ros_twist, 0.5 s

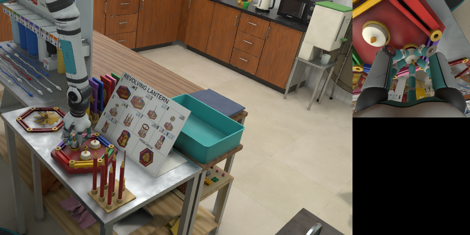R 438 -160 861, 5 18 -98, 34 92 19, 25, tips 0 -22 145, 23 -8 146, 14 16 145, -9 17 145, -19 -6 145. Base. Camera -258 -1159 1715, 70 51 -50, 65 -75 14

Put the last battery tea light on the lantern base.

twist: {linear: {x: 0.000, y: 0.000, z: -0.013}, angular: {x: 0.00, y: 0.00, z: 0.00}}
gripper: {position: 0.010}
thumb: {thumb_x: 0.000, thumb_y: 0.000, thumb_z: 0.000}
index: {index_x: 0.000, index_y: 0.000, index_z: 0.000}
middle: {middle_x: 0.001, middle_y: 0.002, middle_z: 0.000}
ring: {ring_x: 0.000, ring_y: 0.000, ring_z: 0.000}
little: {little_x: 0.000, little_y: 0.000, little_z: 0.000}
cmd_vel: {linear: {x: 0.000, y: 0.000}, angular: {z: 0.000}}
